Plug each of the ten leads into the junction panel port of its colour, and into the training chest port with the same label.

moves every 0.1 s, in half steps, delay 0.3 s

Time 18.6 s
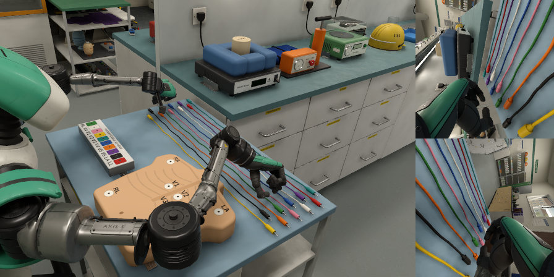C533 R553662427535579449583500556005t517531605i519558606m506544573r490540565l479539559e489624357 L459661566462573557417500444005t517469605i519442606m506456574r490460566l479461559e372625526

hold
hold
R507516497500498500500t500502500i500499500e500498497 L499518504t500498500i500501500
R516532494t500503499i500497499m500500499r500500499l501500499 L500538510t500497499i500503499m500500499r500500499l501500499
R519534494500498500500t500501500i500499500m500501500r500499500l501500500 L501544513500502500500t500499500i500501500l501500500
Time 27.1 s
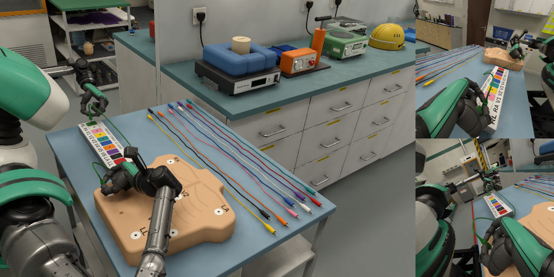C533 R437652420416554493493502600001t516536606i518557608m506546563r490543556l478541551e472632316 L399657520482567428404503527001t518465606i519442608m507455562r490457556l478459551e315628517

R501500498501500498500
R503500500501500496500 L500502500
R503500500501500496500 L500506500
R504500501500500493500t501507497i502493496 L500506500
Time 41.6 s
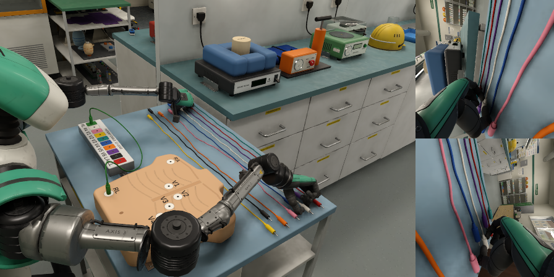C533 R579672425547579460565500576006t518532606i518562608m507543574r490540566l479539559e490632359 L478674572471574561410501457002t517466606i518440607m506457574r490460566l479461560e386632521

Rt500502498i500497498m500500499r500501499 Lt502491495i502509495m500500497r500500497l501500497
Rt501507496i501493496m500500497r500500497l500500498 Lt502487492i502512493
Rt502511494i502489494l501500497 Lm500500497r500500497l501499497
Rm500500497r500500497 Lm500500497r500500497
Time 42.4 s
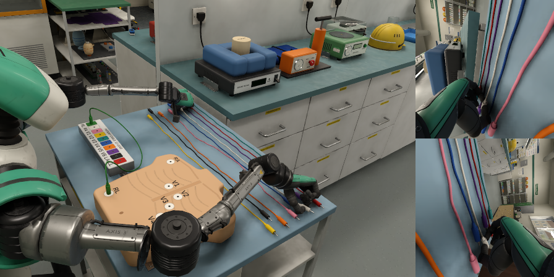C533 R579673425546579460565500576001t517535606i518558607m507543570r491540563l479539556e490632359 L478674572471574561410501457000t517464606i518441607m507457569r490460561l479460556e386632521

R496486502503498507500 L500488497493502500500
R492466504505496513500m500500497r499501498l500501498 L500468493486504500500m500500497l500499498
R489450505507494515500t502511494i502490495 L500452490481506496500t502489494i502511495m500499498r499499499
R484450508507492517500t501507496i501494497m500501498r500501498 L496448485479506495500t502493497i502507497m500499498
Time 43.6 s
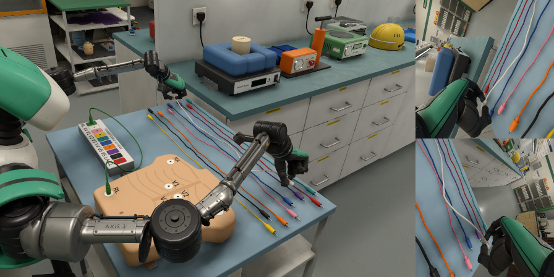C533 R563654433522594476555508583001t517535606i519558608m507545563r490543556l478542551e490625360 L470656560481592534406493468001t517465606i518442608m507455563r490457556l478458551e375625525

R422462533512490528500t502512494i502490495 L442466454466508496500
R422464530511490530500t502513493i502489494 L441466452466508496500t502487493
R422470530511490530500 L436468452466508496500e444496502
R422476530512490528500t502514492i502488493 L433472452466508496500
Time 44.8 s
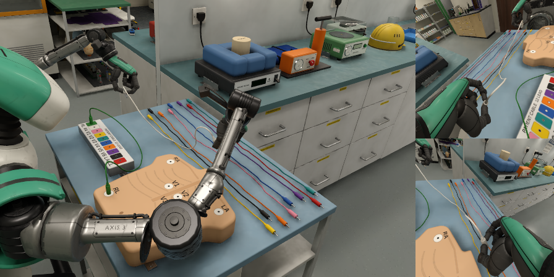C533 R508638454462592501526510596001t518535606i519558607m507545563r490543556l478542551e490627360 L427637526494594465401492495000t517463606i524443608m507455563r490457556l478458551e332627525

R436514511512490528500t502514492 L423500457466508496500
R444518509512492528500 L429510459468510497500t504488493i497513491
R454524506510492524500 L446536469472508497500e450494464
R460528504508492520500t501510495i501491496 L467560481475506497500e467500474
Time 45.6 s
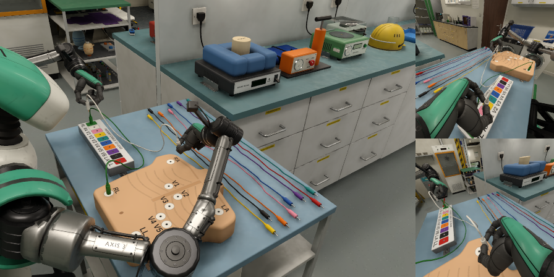C533 R483645458432573507512502599001t517535606i518558608m507545563r490543556l478542551e489640357 L402644511494573432400499508001t520465607i518443607m507455563r490457556l478458551e307624512

R480510500 L507528505497500500500t499488493i502511494
Re501496496 Lt499492496i501507496
Lt500493497i501506497
L498498499
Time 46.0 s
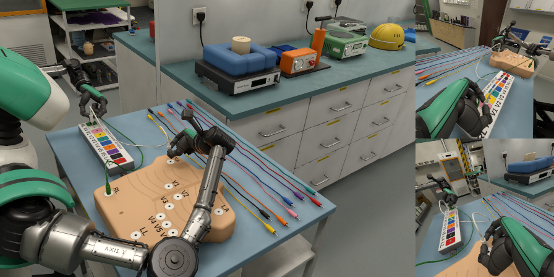C533 R477649459427568507510500600001t517535607i519558608m507545563r490543556l478542551e488644355 L403655512493568427400500510001t519464607i518442608m507455563r490456555l478458551e309625513

R500500500
hold
R500502500501500498500 L500500500
R500506500504498498500 L500502503499500502500
R500510500505498496500 L501504506496500502500
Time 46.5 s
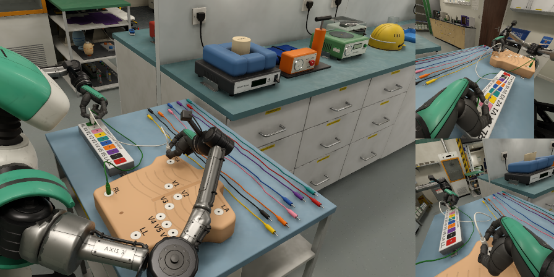C533 R477649459427568507510500600001t517535607i519558608m507545563r490543556l478542551e488643354 L403656512493568427400500509001t518464607i518442608m507455563r490456555l478458551e309625513

R502510501505500496500 L501504506495500504500
R502508501505500496500 L500502503496500502500
R500508500
R500508500 L498502499
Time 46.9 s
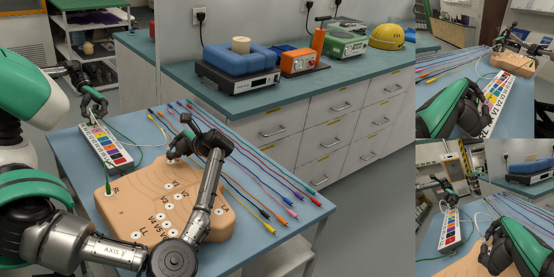C533 R477651459428569508509498600001t517535607i519558608m507545563r490543556l478542551e488644354 L403656513493567426400500509001t518464607i518442608m507455563r490456555l478458551e309625513

L500504500
R500502500 L500506500
R500502500 L500504500
R501502498 L500504500
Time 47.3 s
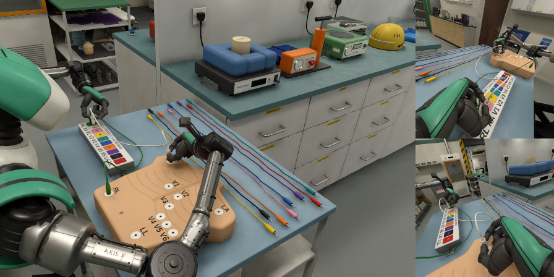C533 R477653459429570510509495599001t517535607i519558608m507545563r490543556l478542551e487645353 L403657513492566425400499509001t518464607i518442608m507455563r490456555l478458551e310626514

R503502500
R503502500 L499502502
R503502500 L500502503
R504502498 L500504503
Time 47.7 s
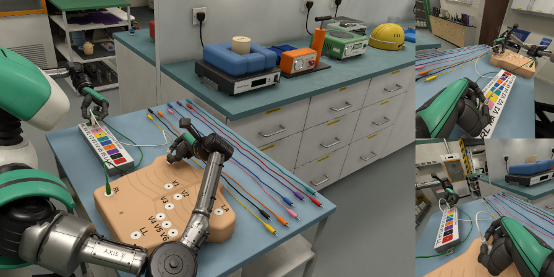C533 R477653459429570510509495600001t518535607i519558608m507545563r490543556l478542551e487646353 L404658513492566425400499509001t518464607i518442608m507455563r490456555l478458551e310626514

R504502501 L500502503
R503502500 L500502503t500493496i501506497
Lt501492495i502508496
Rt500508496i501493497 L499502502t501490495i502509495
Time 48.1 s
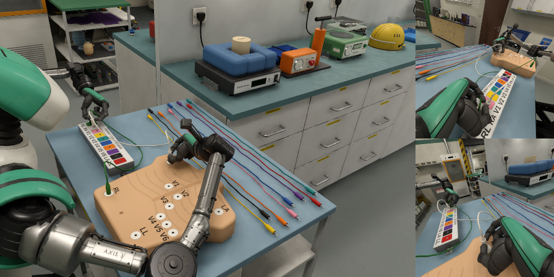C533 R478654459429570510509495599001t518535607i519558608m507545563r490543556l478542551e487646353 L404658514492566425400499509000t518463607i518443608m507455563r490456555l478458551e310626514

Rt500507496i500495497 Lt501489494i502510494
Lt501488493i502512493
Ri501495497 Lt501487492i502513492
Lt501489494i500511494
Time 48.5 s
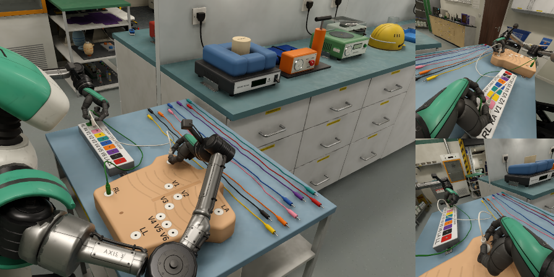C533 R478654459429570510509495599001t518535607i519558608m507545563r490543556l478542551e487646353 L404658514492566425400499509000t518463606i519442608m507455563r490456555l478458551e310626514

Lt500494497i499506497
Lt500504502i499498502m500500502r500501502l501501502
Lt500499502i500503501m500501512r500503511l501503509
Lt500498502i500503501r500503510
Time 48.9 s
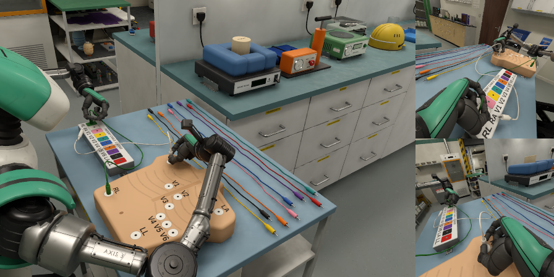C533 R478654459429570510509495600001t518535606i518558608m507545563r490543556l478542551e487646353 L404659514492566425400499509000t518459604i520447606m507455563r490456555l478458551e310626514

Lt500496501i500504500
Lt500495500i500505499
Li501505498
Rt500509495i501492496 Lt501494499
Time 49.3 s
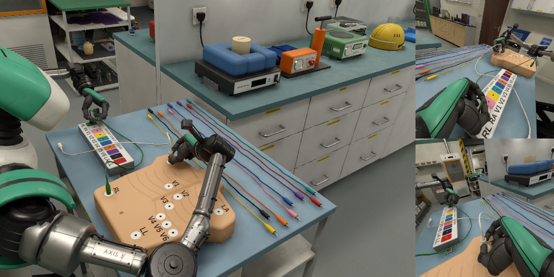C533 R478654459429570510509495600001t518535606i518558608m507545563r490543556l478542551e487646353 L404659514492566425400499509000t517460607i519448608m507457572r490460564l479461558e310626514

Ri502492496 Lt502492494i502508494m500500499r500500499l500500499
Lt503485489i503514489m500500497r500500497l500500497
Lt504480484i504519484l501500497
Li504519485m500500497r500500497l501499497
Lm500500497r500500497l501499497
Lm500500497r500500497
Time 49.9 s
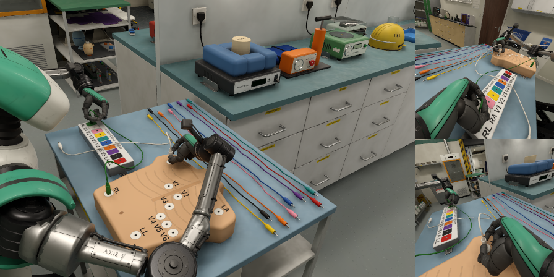C533 R478654459429570510509495600001t518535606i519558608m507545563r490543556l478542551e487646353 L403659514492566425400499509000t517458607i519448608m507456572r490460564l479461558e310626514

Lm500500497r500500497l500500498
Lm500500497r500500497l500500498
Lm500500497l500500498
Lm500500497r499499498l500499498
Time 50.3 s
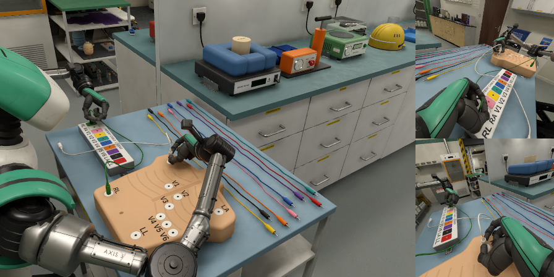C533 R478654459429570510509495600001t518535606i520558608m507545563r490543556l478542551e487646353 L403659514492566425400499509000t517458607i519449608m507456569r490460561l479460555e310626514

Lm500500497
Lm500499498r500499499l500499499
Lm500499498r500499499l500499499
Lr500499499
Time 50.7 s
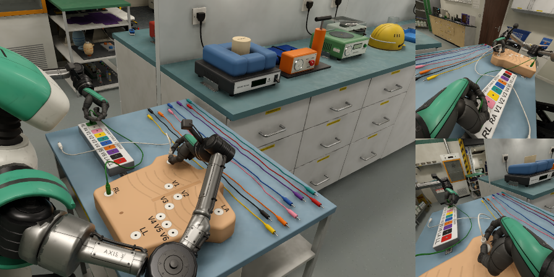C533 R478654459429570510509495600001t518535606i520558608m507545563r490543556l478542551e487646353 L403659514492566425400499509000t517458607i519449608m507456565r490460558l479460552e310626514

Rt501510494i501491495 Lr500498499
hold
Rt501511494
R500502500
hold
Rt501512493i501489494
Rt501514492i501487493
Rt502516490i503486491
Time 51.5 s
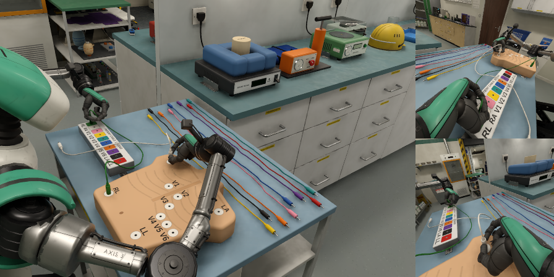C533 R478654459429570510509495599001t518535606i520558608m507545563r490543556l478542551e487646353 L403659514492566425400499509000t517458607i519449608m507455562r490457556l478458551e310626514

R499502502t502518489i501484490
Rt503520487i500483488
hold
R500500500
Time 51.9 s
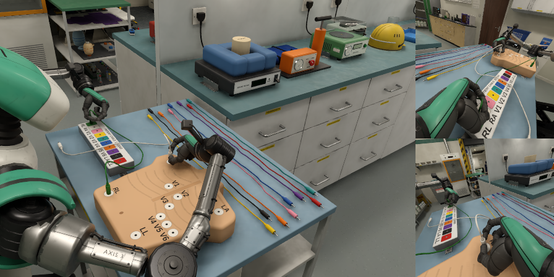C533 R478654458429570509509496600000t518535606i522557608m507545563r490543556l478542551e487646353 L404659514492566425400499509000t517458607i519449608m507455562r490457556l478458551e310626514

hold
Rt502516491i503487492m500501499r500501499l500501499
Rt501511494i502491494
hold
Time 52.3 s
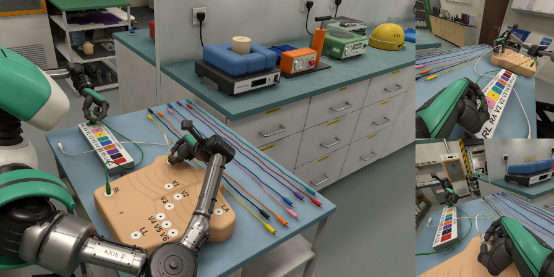C533 R478654459429570510509495600000t518536606i518557608m507545563r490543556l478542551e487646353 L404659514492566425400499509000t517458607i519449608m507455562r490457556l478458551e310626514

hold
hold
hold
hold
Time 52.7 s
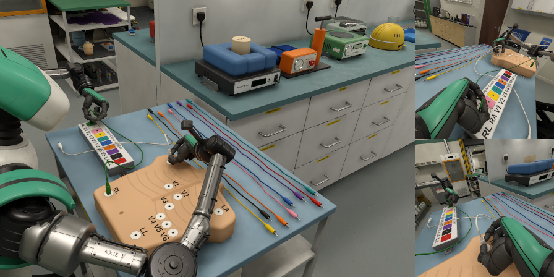C533 R478655459429570510509495600001t518536606i519557608m507546562r490544555l478543550e487646353 L404659514492566425400499509000t517458607i519449608m507455562r490457556l478458551e310626514

hold
hold
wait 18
Rt500510495m500499501r500500501l500499501
hold
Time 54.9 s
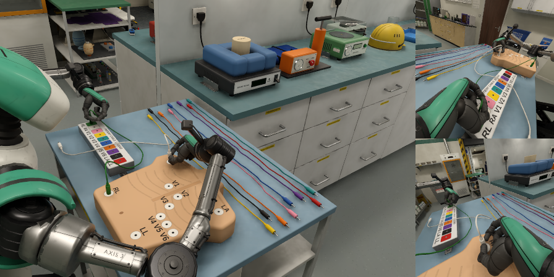C533 R478655459429570510509495600000t518536606i519557608m507545563r490544556l478542551e487646353 L404659514492566425400499509000t517458607i519449608m507455562r490457556l478458551e310626514

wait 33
R497502500t500509496
R497504500t500508496
hold
R497506500t501510495
Rt501511494i501491494
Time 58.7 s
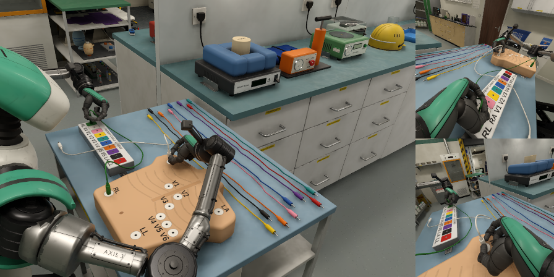C533 R478655459429570510509495599000t518535606i519557608m507545563r490544556l478542551e487646353 L404659514492566425400499509000t517458607i519449608m507455562r490457556l478458551e310626514

Rt501512494i501490494
Rt501513493i502489494
Rt502514492i503488493 Li504518486
hold
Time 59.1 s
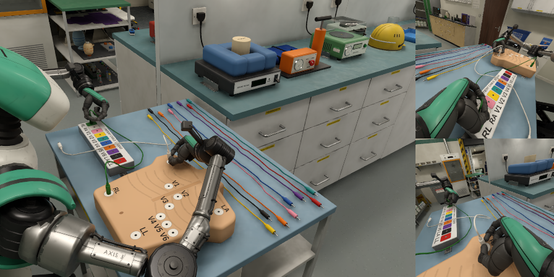C533 R478655459429570510509495599000t517535606i519556607m507545563r490544556l478542551e487646353 L404659514492566425400499509000t517458607i519449608m507455562r490457556l478458551e310626514

Rt503514493
hold
hold
hold
hold
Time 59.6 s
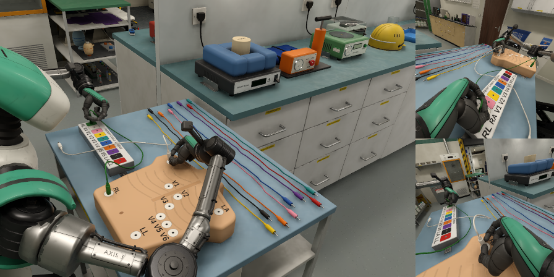C533 R478655459429570510509495599000t517535606i519556607m507545563r490544556l478542551e487646353 L404659514492566425400499509000t517458607i519449608m507455562r490457556l478458551e310626514

Ri502489494
hold
hold
hold
hold
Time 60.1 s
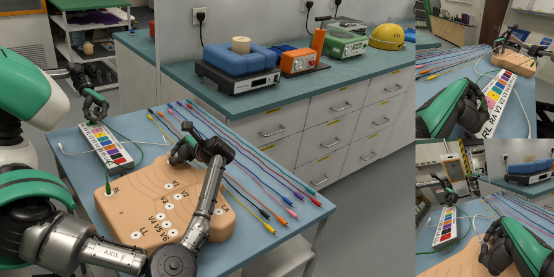C533 R478655459429570510509495599000t517536606i519557607m507545563r490544556l478542551e487646353 L404659514492566425400499509000t517458607i519449608m507455562r490457556l478458551e310626514

hold
hold
hold
hold
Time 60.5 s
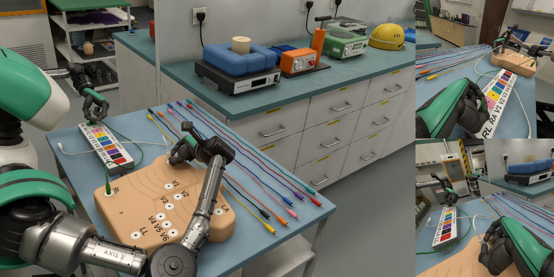C533 R478655459429570510509495599000t517536606i519557607m507545563r490544556l478542551e487646353 L404659514492566425400499509000t517458607i519449608m507455562r490457556l478458551e310626514

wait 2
R500498500
hold
R497500500
hold
R500498500
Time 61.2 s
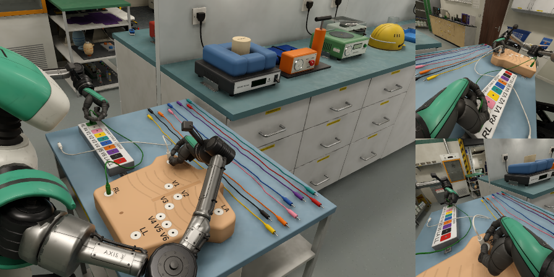C533 R478655458429570510509495599000t517536607i519557608m507545563r490544556l478542551e487646353 L404659514492566425400499509000t517458607i519449608m507455562r490457556l478458551e310626514

hold
hold
hold
Rt502511494i502490494
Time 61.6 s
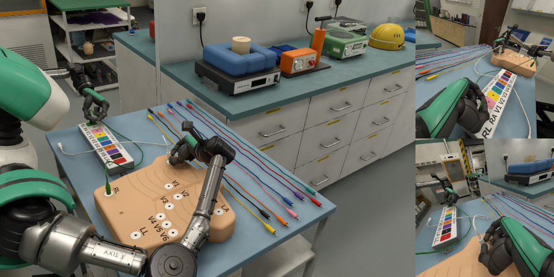C533 R479655458429570510509495600000t517536607i518557608m507545563r490544556l478542551e487646353 L404659514492566425400499509000t517458607i519449608m507455562r490457556l478458551e310626514

Rt501505498i501496498
Rt500499500i500501500
hold
Rt500498500i500502500
Rt500497500i499503500
hold
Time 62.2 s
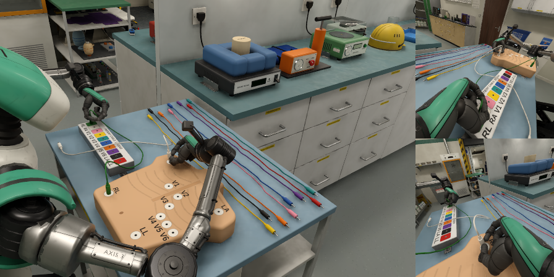C533 R479655459429570510509495599000t517536607i519557608m507545563r490544556l478542551e487646353 L404659514492566425400499509000t517458607i519449608m507455562r490457556l478458551e310626514

Rm500499505r500498503l501499504
Ri500501500m500498507r500499503l501499503
R507478497495502497500m500499507r500499505l501498505
R518454496490502493500t500502500i500498500m499500507r500498508l501498506
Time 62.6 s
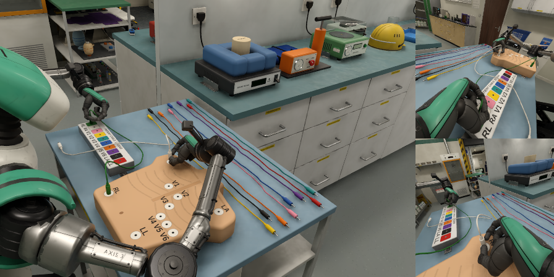C533 R478655459429570510509495600004t517533607i518560608m507545563r490544556l478542551e487646353 L403659514492566425400499509000t517458607i519449608m507455562r490457556l478458551e310626514

R515458496493502493500t501501499i500498499
R506482499t501505498i501495498m500501501r500499502l500500501
R501496498498500499500t500503500i500497500m500501501r500500501l500500501
Rt500502499i500497499m500501500r500500499l500501500
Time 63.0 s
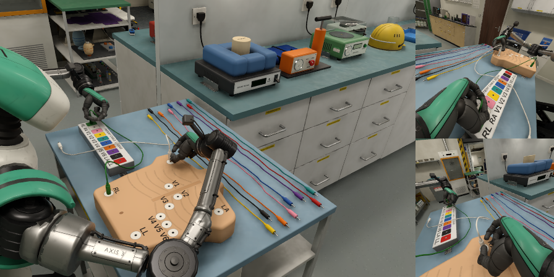C533 R480650458431572508510499600004t517533607i518561608m506543572r490541562l479539557e488643354 L404659514492566425400499509000t517458607i519449608m507455562r490457556l478458551e310626514

R500500500t500498501i500500501m500500501r500500501
Rt500499500i500499500
Rt501505498i501494498m500500498r500500499l501500499
Rt500499500i500500501m500500501r500500501l501500500
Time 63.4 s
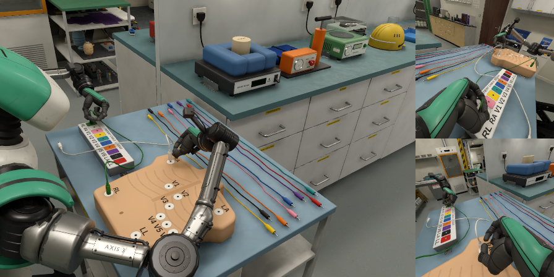C533 R481648458432573507510500600000t518536606i519557607m506544574r490540566l478539559e488642355 L403659514492566425400499509000t517458607i519449608m507455562r490457556l478458551e310626514

Rt500500501i500502501m500500501r500500501
Rr500500501
hold
hold
hold
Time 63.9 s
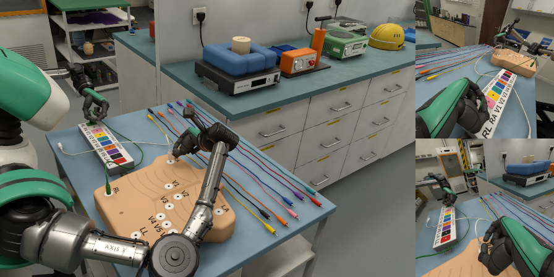C533 R481648458432573507510500600000t518537606i519556608m506544574r490540566l479539559e488642355 L404659514492566425400499509000t517458607i519449608m507455562r490457556l478458551e310626514

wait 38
R483500503
R472502505
R479510502
R493520500
R500524500
R503524500
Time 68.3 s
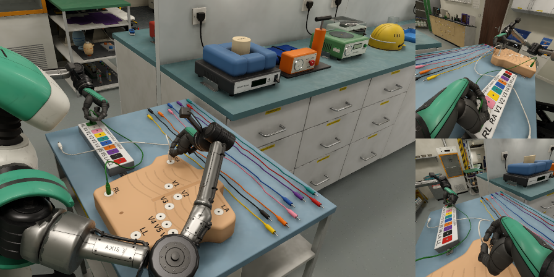C533 R478648458432573507510500600000t518537606i519557608m506544574r490540566l479539559e488642355 L404659514492566425400499509000t517458607i519449608m507455562r490457556l478458551e310626514

R501528498
R500526500t498499501i499500501
R500524500i499500501
Rt499504499i500496499m500500499r500500498l500500499
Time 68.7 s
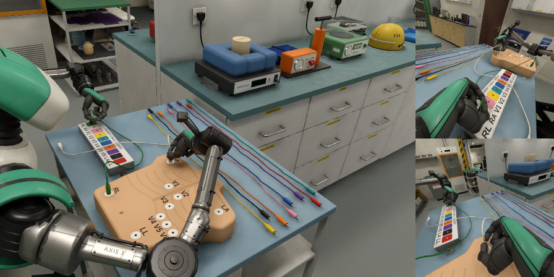C533 R477652458432573507510500599000t519538606i519557607m506544574r490540566l479539559e488644354 L403659514492566425400499509000t517458607i519449608m507455562r490457556l478458551e310626514

Rt499509496i501492496m500500497r500500497l500500497
Rt500515493i502487494r500500497
Rt500517492i503485493m500500497r500500497l500500498
Rt500518491i503484492m500500497r500500497l501500498
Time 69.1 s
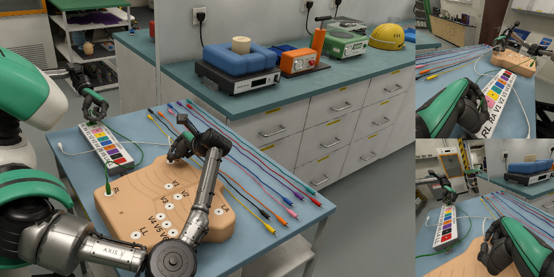C533 R477652459432573508510499599000t520537604i519556605m506544573r490540565l479540558e488645354 L403659514492566425400499509000t517458607i519449608m507455562r490457556l478458551e310626514

Rm500500497r500500497l501501498
Rt499515491i502486493m500500497r500500497l500501498
Rt499514492i502487494m500500497r500500497l500500498
Rt499513493m500500497l500500498
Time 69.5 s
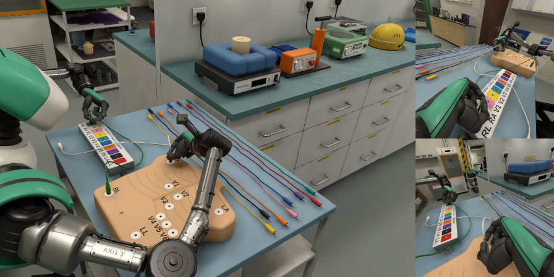C533 R477653459433573508510499599000t521539605i519556605m506544569r490540561l479540555e488645354 L403659514492566425400499509000t517458607i519449608m507455562r490457556l478458551e310626514

Ri501488495m500500497r500501498l500501498
Rm500500497
hold
Rm500501499r499501499l500501499
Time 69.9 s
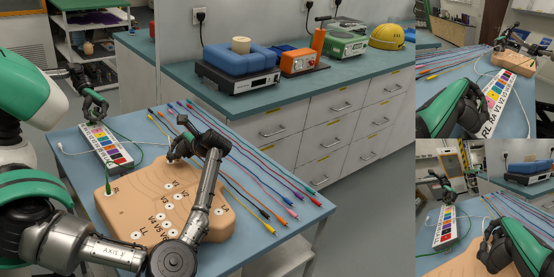C533 R478653459433573508510498599000t522539605i521556605m506544565r490540558l479540553e487645354 L403659514492566425400499509000t517458607i519449608m507455562r490457556l478458551e310626514

hold
hold
Rr500502499
hold
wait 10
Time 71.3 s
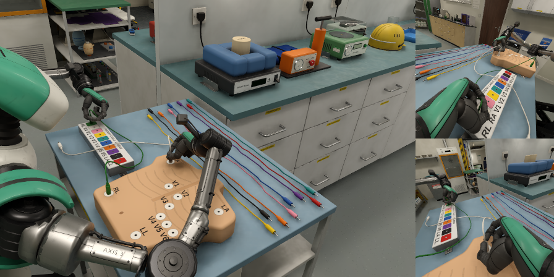C533 R477653459433573508510498599000t521539605i519556605m506545563r490543556l478542551e487645354 L403659514492566425400499509000t517458607i519449608m507455562r490457556l478458551e310626514

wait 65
R501512498t499512494i502489496 L502498501t504481486m500500501
R501502498t498506497i501494498m500499503r500498502l500499501 L503496500t502489492i502510492m500501504r500502502l501501502
R501494498t497498500i499501501m500498507r500499503l501499504 L503492500t501502498i500497497m499501508r500501503l501502505
R501484498t497494502i499505502m500500507r500499506l501498508 L502486501t501510500i499490500m499499508r500501506l501502507
R507466497t498493501i499506501m500500506r500499505l501498506e504480505 L500470507i498490501m500500506r500501505l500501506
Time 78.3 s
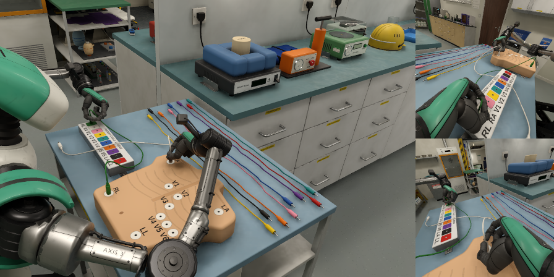C533 R477653459433573508510499599000t521539605i519556606m506545563r490543556l478542551e488645354 L403658514492566425400499509000t517458607i519449608m507455563r490457556l478458551e310626514

R514454498t499495501m500500505l500499504e506474509 L501454513m500500502
R518442498t500498500r500500502 L502442518t500503500m500500502r500500502l500500502
R521434498r500500502l500500501 L503436524m500500502r500500502
R524430497t500501500r500500502 L503430524
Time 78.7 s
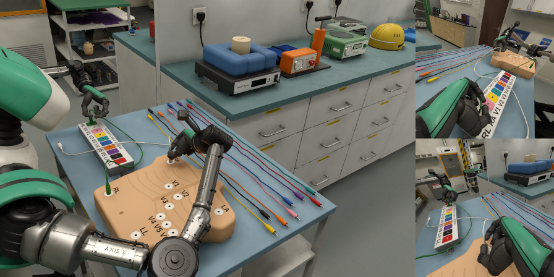C533 R479647458432573507510500599005t518532606i518561608m507543572r490541562l479539558e488641355 L404653515492566425400499509004t518466607i518439608m506456572r490459562l479461558e311626514

R524432497i500499500r500500502 L501432523m500501501r500500502
R520442497 L502442518
R514460498 L502460514r500501501
R508480499r500499501 L501478508
